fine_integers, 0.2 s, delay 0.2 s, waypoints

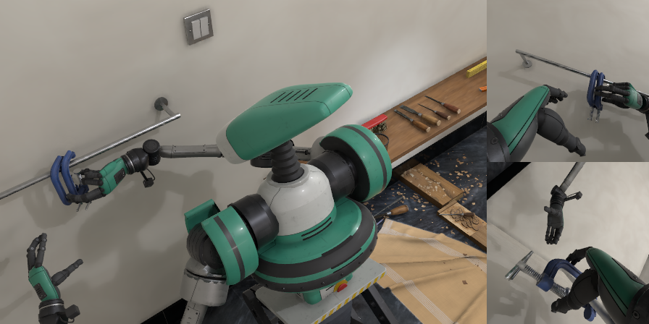R 542 389 982, 57 82 3, -82 57 0, 86, tips 16 -5 124, 24 95 126, 7 96 125, -10 41 57, -22 41 52. L 445 504 882, 69 -72 -5, -51 -44 -74, 96, tips 15 12 123, 21 -106 124, 4 -106 125, -13 -107 122, -28 -104 102. Camera -564 498 1888, 65 -38 -66, -56 -82 -9
54231,38936,98200,-7446,14120,7603,8563,1570,-497,12435,2380,9546,12585,709,9586,12534,-964,4131,5731,-2216,4150,5201,44547,50375,88218,-15494,16563,-21526,9600,1504,1198,12309,2106,-10567,12423,398,-10620,12530,-1252,-10690,12154,-2812,-10438,10221

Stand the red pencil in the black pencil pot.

54218,38937,98183,-7451,14124,7601,9405,1509,-775,12422,2381,10146,12585,623,10125,12521,-966,4115,6488,-2116,3950,5802,44512,50358,88316,-15525,16634,-21474,9600,1501,1197,12309,2111,-10565,12424,396,-10619,12530,-1256,-10690,12154,-2816,-10436,10223
